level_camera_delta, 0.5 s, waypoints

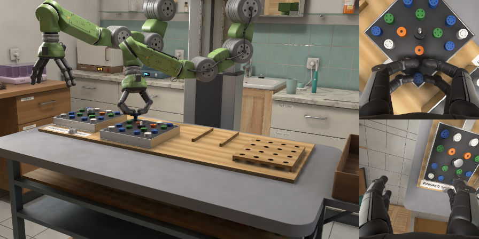R -473 219 1420, 0 100 0, 97 0 -23, 126, tips 18 -74 147, 18 74 147, -18 74 147, -18 -74 147. L -148 322 1335, 12 92 -36, -95 0 -31, 5, tips 18 13 128, 18 -8 127, -18 -17 130, -18 15 130. Base. Camera 390, 1 24 97, 100 -3 0

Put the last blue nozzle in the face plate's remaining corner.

R500500500 L500507499500500500507t500504501i500494502m500502499r500498499 B500500500
